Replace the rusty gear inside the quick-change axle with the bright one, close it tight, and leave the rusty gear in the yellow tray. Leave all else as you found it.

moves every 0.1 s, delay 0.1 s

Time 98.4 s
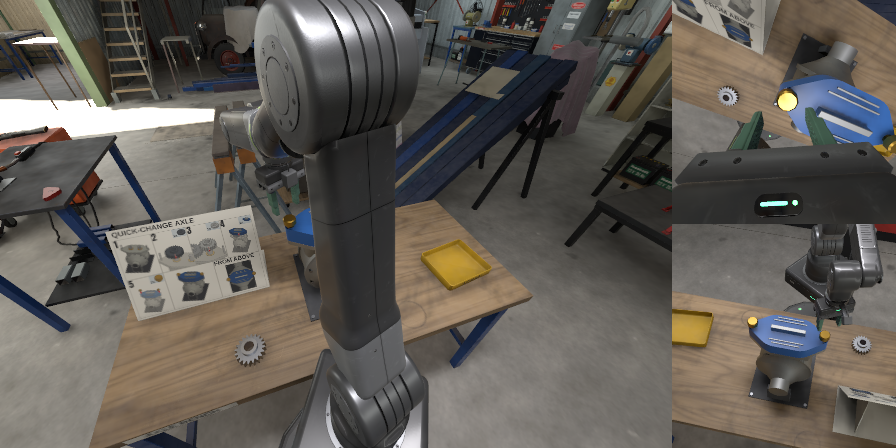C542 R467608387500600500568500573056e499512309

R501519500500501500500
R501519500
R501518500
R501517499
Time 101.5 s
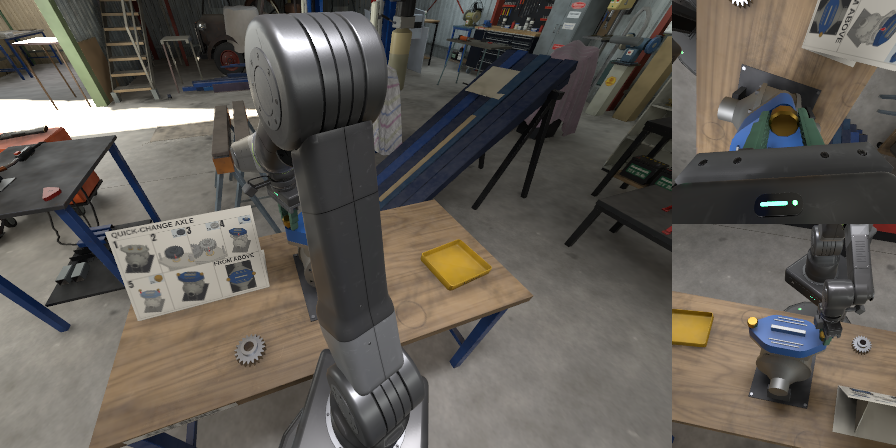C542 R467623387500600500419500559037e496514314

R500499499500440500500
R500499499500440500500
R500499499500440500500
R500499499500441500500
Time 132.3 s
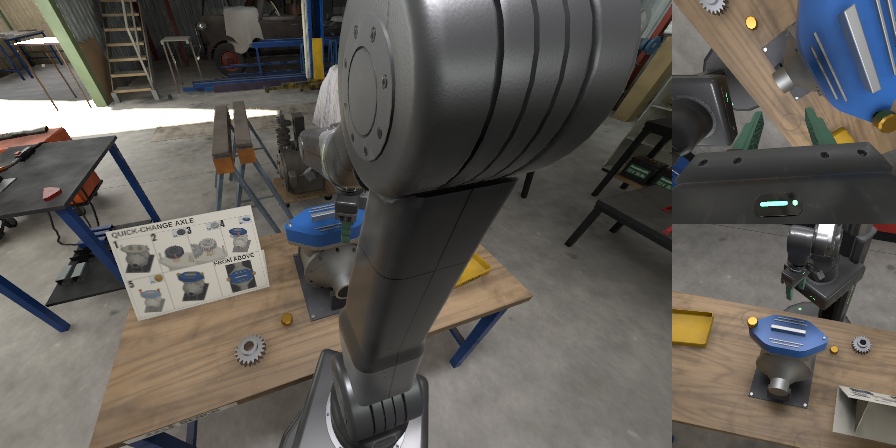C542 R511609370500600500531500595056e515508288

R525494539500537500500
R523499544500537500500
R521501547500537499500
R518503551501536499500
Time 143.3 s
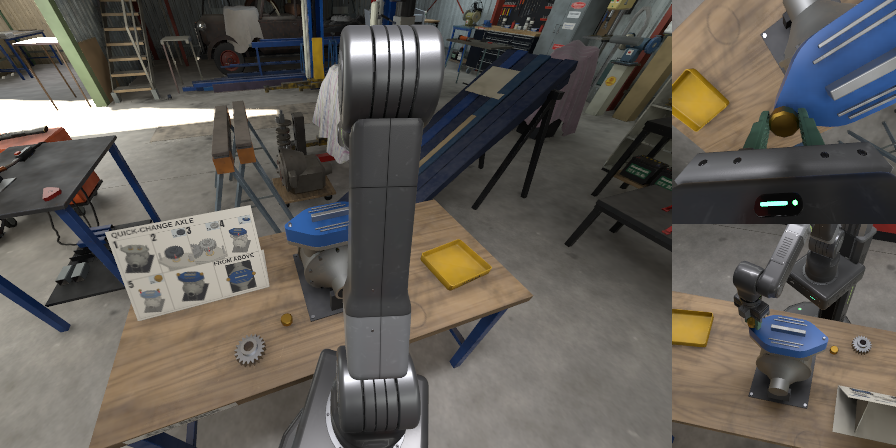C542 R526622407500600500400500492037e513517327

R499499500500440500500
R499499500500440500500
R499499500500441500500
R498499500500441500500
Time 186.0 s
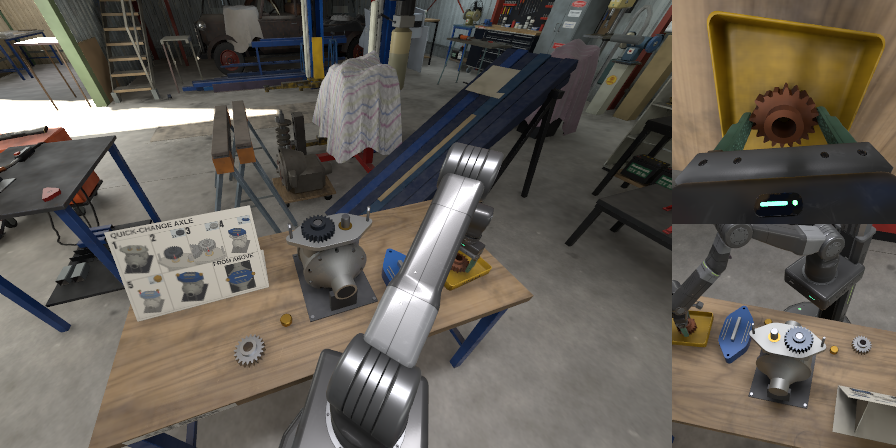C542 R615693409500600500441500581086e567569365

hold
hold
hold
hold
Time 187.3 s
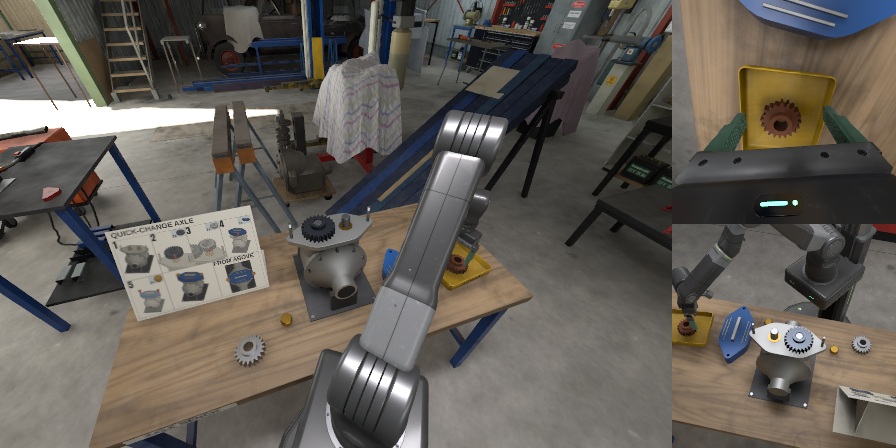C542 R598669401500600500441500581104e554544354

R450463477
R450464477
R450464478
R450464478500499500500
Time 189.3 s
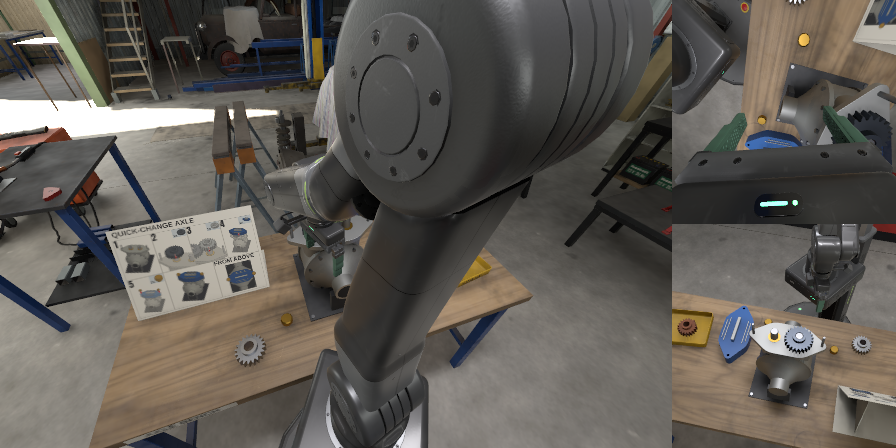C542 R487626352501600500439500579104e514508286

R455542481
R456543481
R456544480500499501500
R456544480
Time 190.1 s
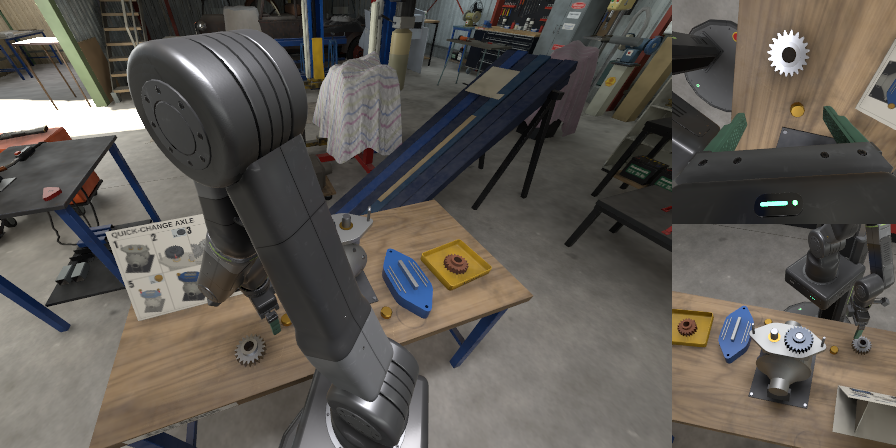C542 R450664335501600500438500579104e472520306

R463543483
R473538488
R484530493
R492517496
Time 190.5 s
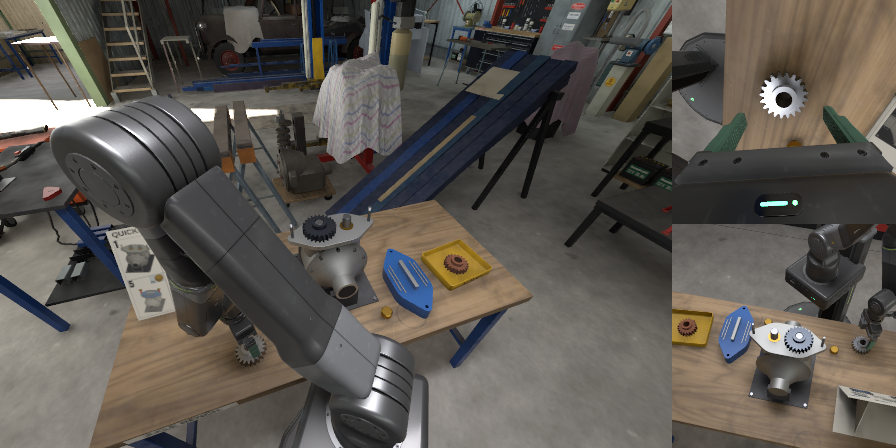C542 R438680329500600500438500579104e452532307

hold
hold
hold
hold
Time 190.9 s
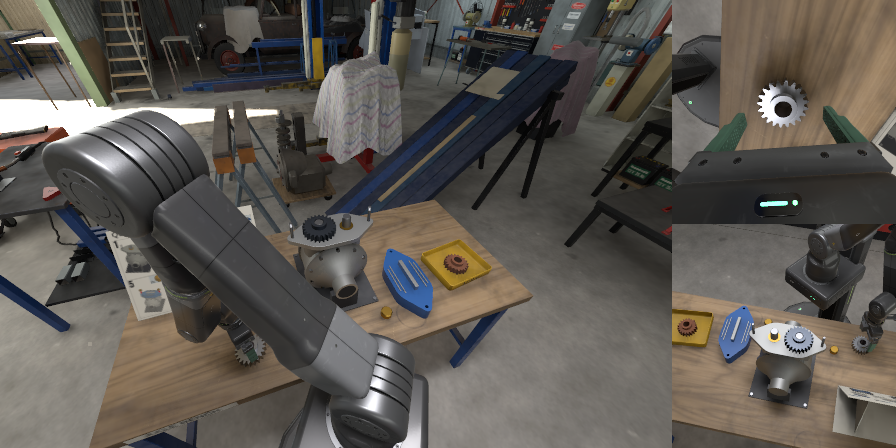C542 R437681329500600500438500579104e451533307

hold
R502500501
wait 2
R501500500
hold
R501501500
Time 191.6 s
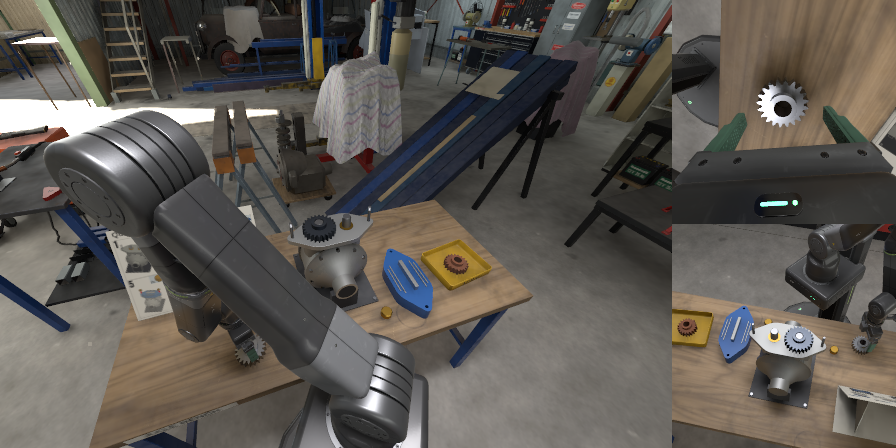C542 R437681329500600500438500579104e451534307

R503509500500502500500
R504518500500505500500
R503523500500504500500
R501524500500502500500
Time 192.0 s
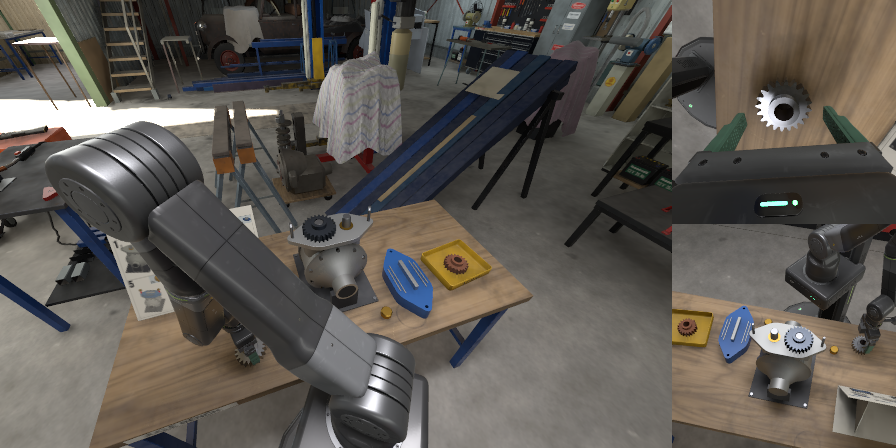C542 R438688329500600500442500582104e445539310

R501521500
R501517500
R501509500
hold
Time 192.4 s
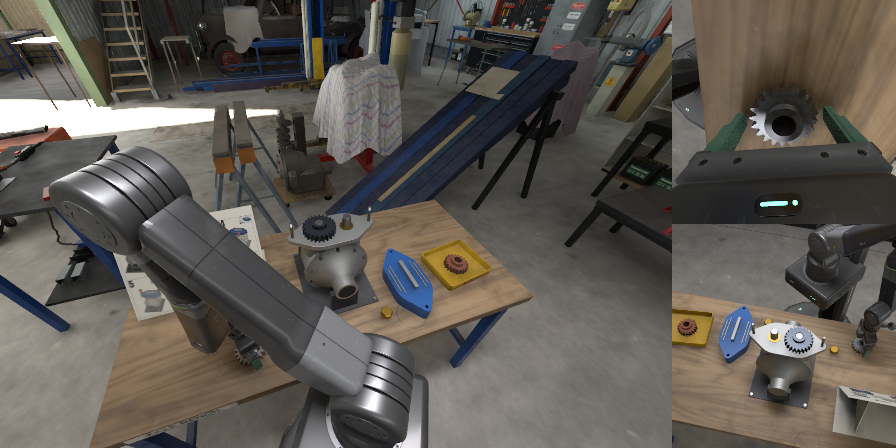C542 R439695329500600500443500582104e439546312

hold
R500500500500500500460
R500500500500500500460
R501499500500500500460
hold
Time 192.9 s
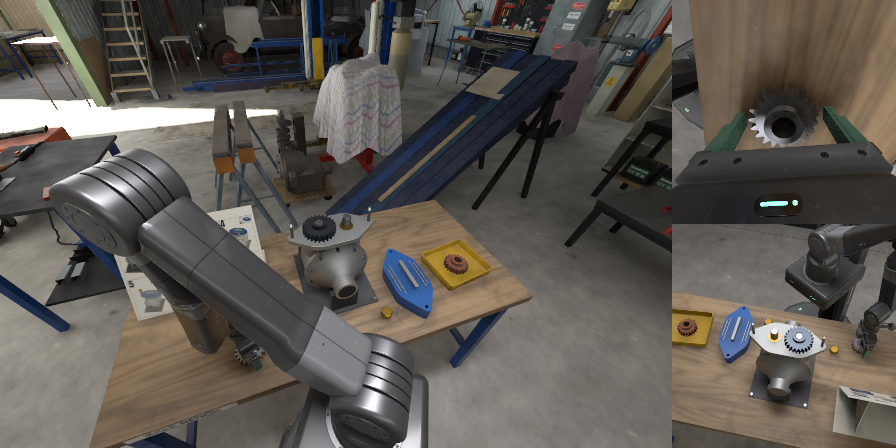C542 R438695329500600500443500582093e439546312

R501500500500500500460
R501500500500500500490
R501500500500500500490
R501500500500500500490
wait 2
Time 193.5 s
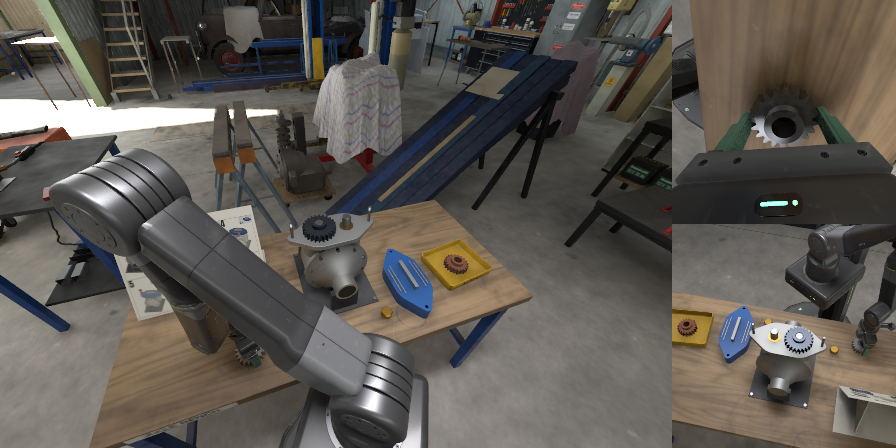C542 R438695329500600500443500582086e439546312

hold
hold
R500490500
R502478501
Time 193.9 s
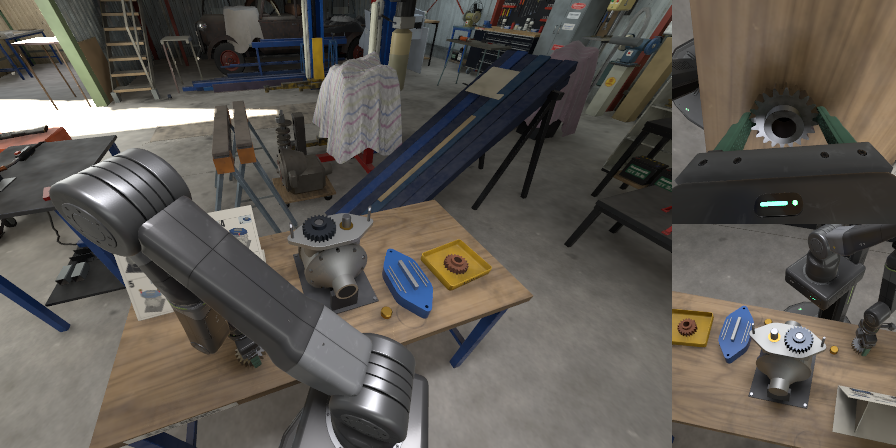C542 R439694329500600500443500582086e440545311

R508463504
R516451508
R523448512
R527451514
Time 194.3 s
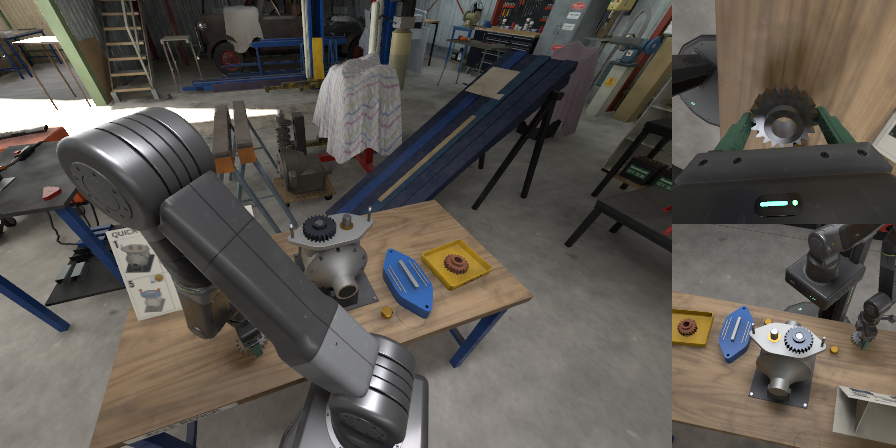C542 R444676332500600500442500582086e458529309

R529453516
R530454517
R531455517
R530455518
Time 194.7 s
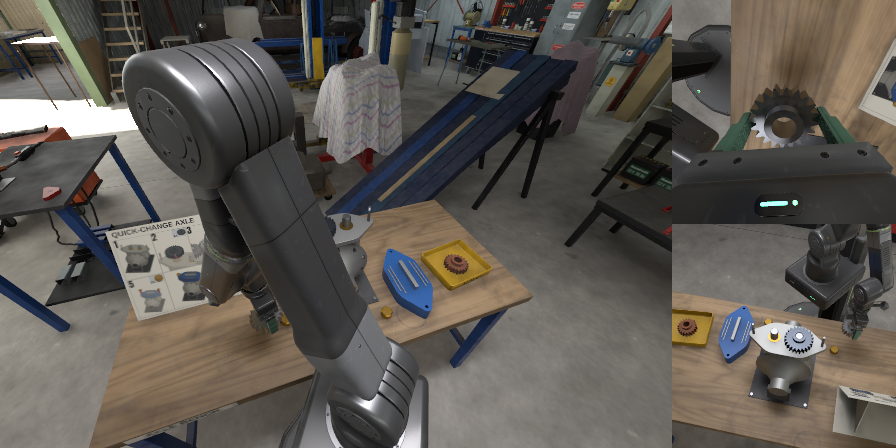C542 R457657339500600500443500582086e482516305

R529455519
R529455521
R529455522500499500500
R528455522
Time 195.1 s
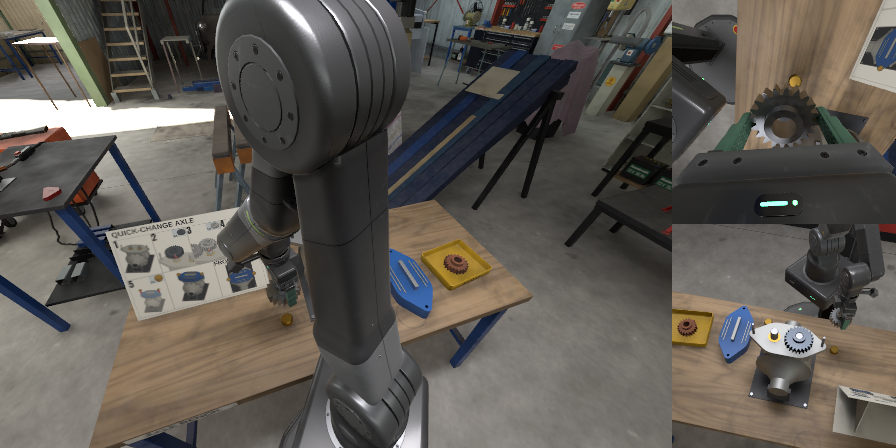C542 R470639348500600499442500582086e502510297

R528455523
R528456526
R528459529
R529462532
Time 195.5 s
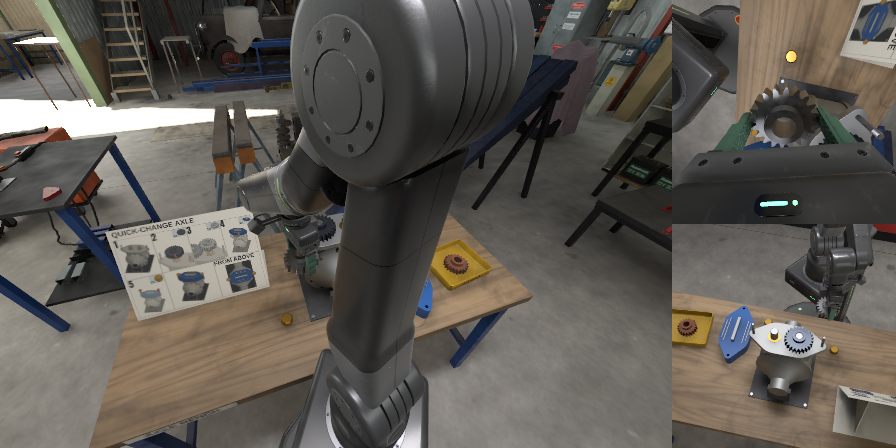C542 R482621359500600499442500581086e511508290

R529466536
R530470539
R530478543
R529485546501499500500
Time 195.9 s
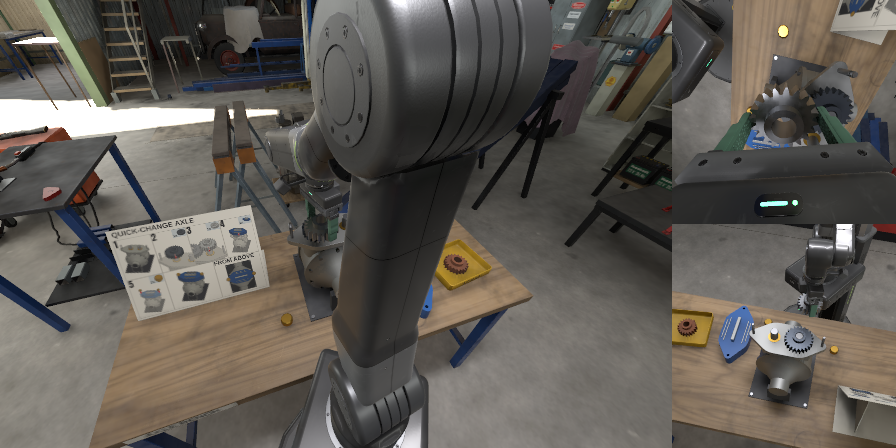C542 R494609375500600499442500581086e511509295

R528494548
R527503548
R524515543
R519524536
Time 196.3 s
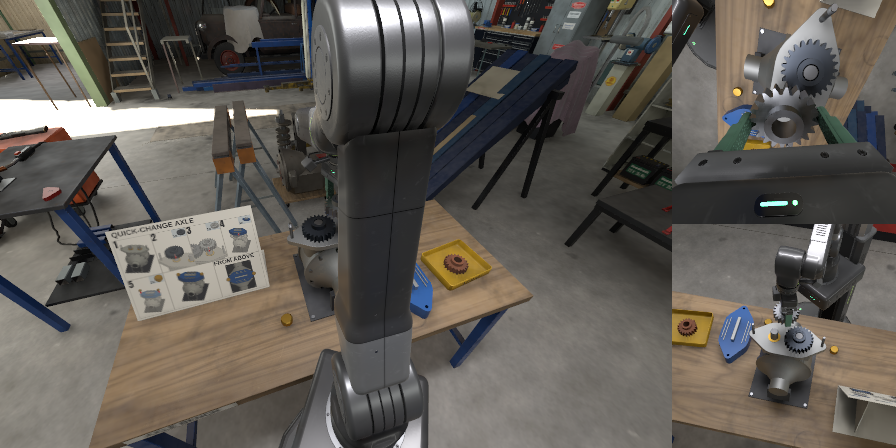C542 R506612395499600500441500581086e509512312

R511527521
R505523509
R501512501
hold
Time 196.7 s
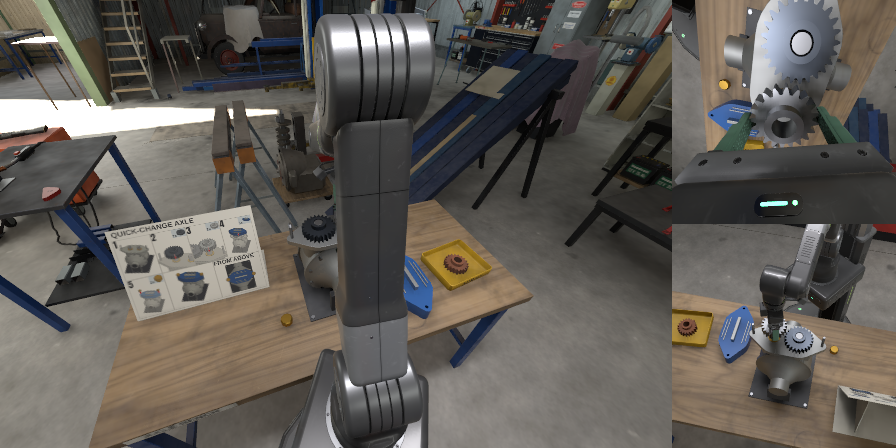C542 R509622400500600500441500581086e508515321

hold
hold
hold
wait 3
R499499498
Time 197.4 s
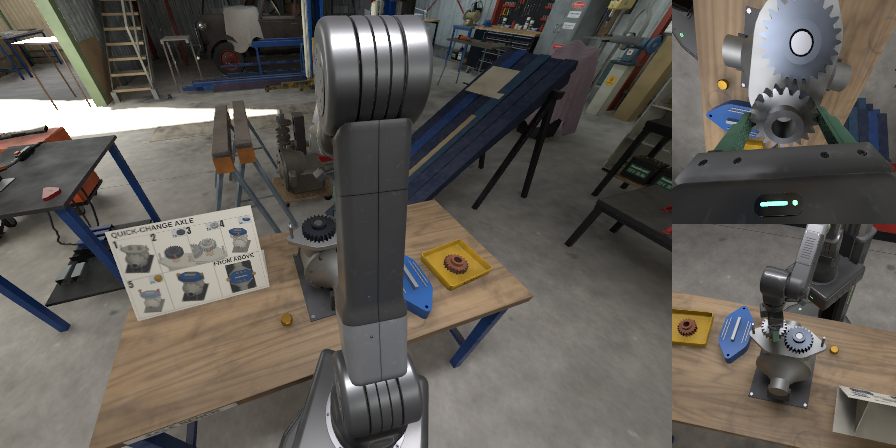C542 R509622401500600500441500581086e508515321

R499501498
R499502499
R500503499
R500505498
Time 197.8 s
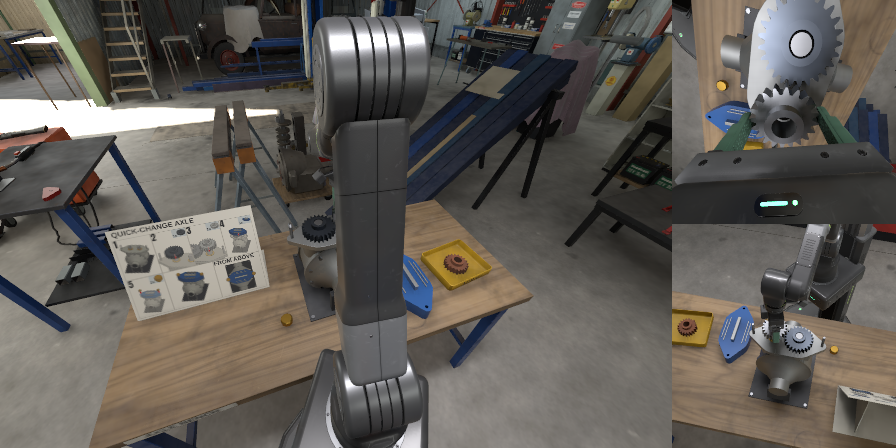C542 R508625400500600500441500581086e508516322

R500505498
R500506498
R500505498
R500502498
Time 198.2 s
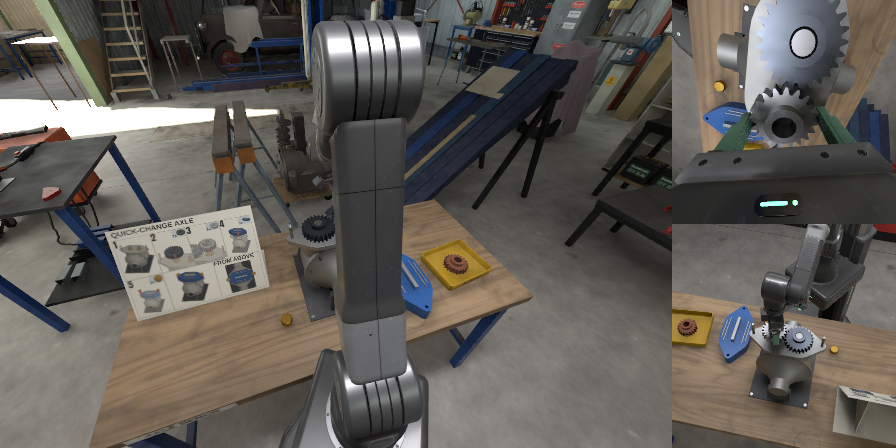C542 R508628400500600500441500581086e507516324

hold
hold
hold
R500503498
R500509498
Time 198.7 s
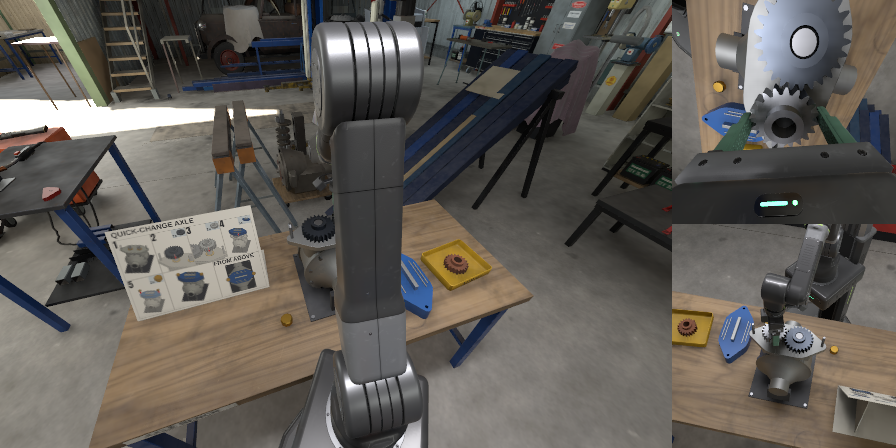C542 R508630400500600500441500581086e507517325

R500509498
R500508498500500500513
hold
R500500498
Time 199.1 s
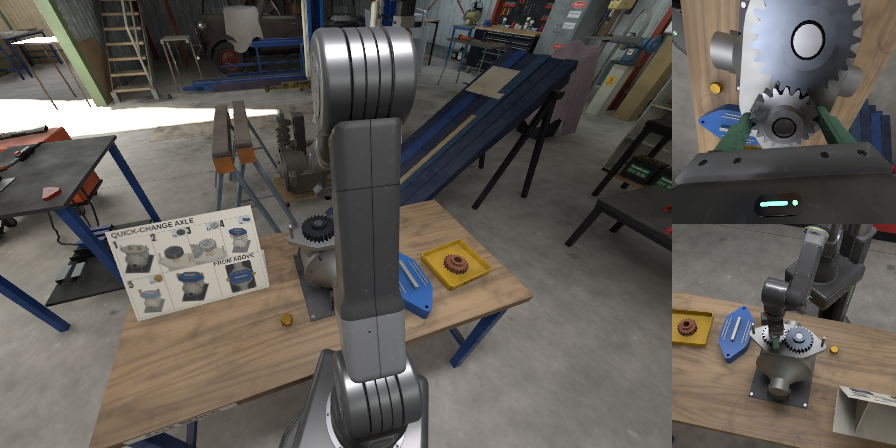C542 R508634401500600500441500581087e507518327

hold
R500500499
hold
hold
R501481499
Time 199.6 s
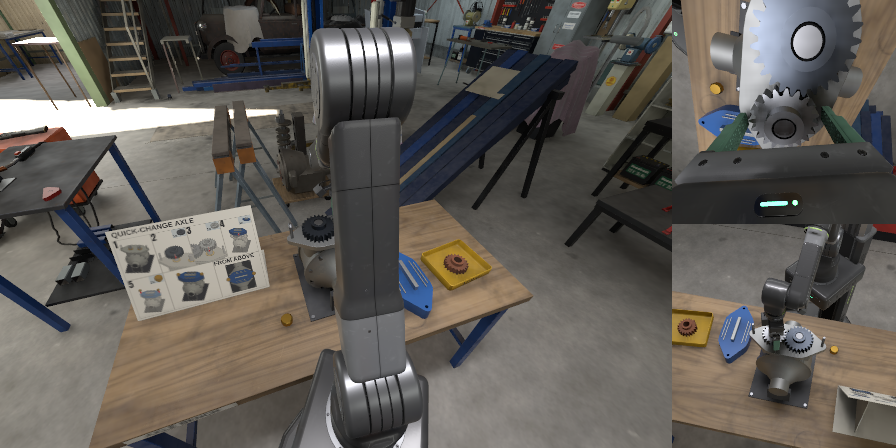C542 R508634401500600500441500581099e507518328

R502462498500499500460
R506448495500494500460
R514445491500488500460
R529454484500484500500
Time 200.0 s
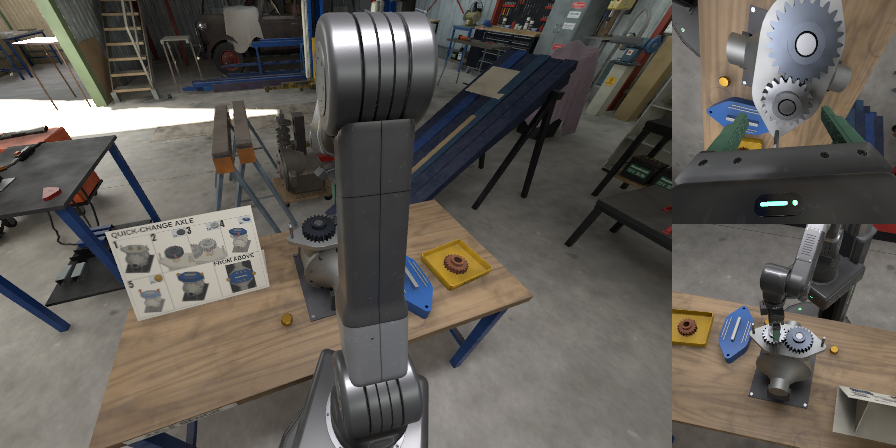C542 R511614399500600500434500575099e510513316

R544470477500482500500
R553490476499480500460
R556507479499479500479
R554525485500478499500
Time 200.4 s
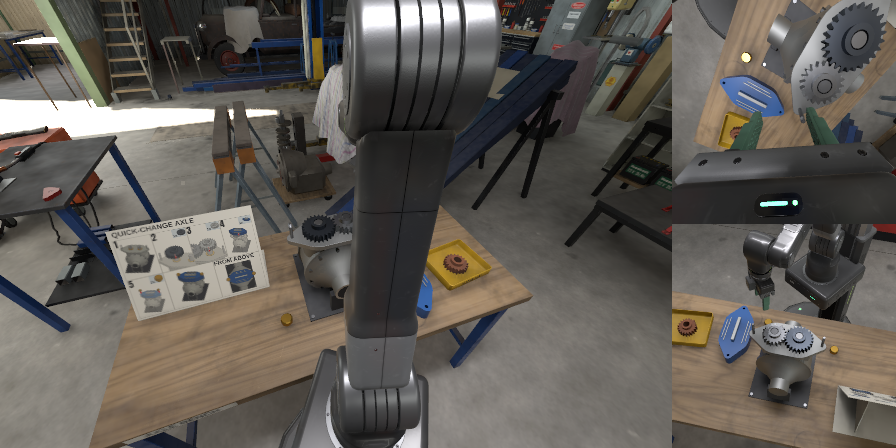C542 R532608390499600500415499552059e516511308

R549538491500477499500
R542547496500476499500
R537553498500476499500
R531557499500477499500
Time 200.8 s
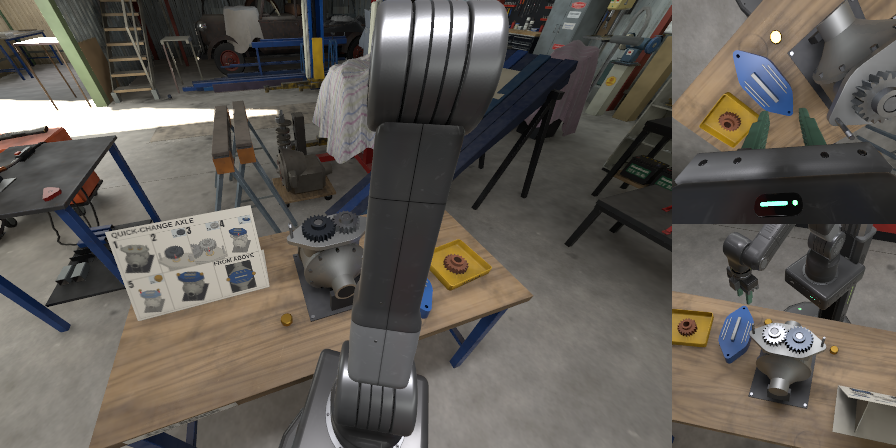C542 R551627388499600500402499520039e522514318

R526559500500477499500
R521561501500478499500
R517562501500480500500
R512562500500482500500
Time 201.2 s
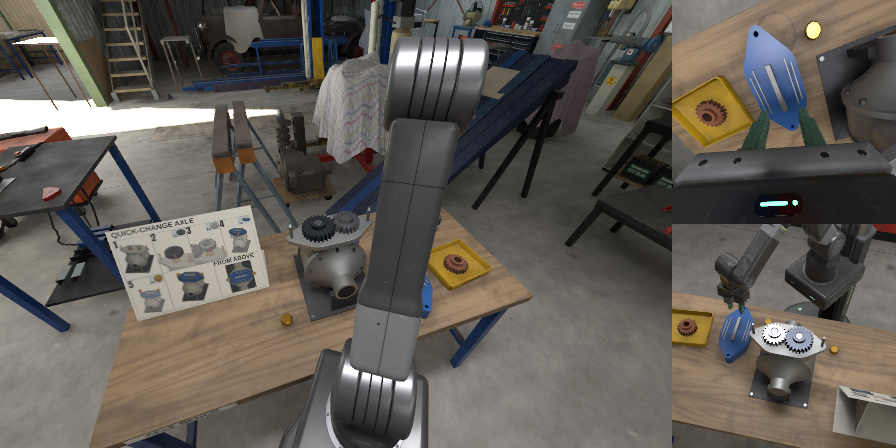C542 R560653388499600500401499487039e530523337

R508558499501484499500
R504548499501489499500
R501535499500493500500
R500518499
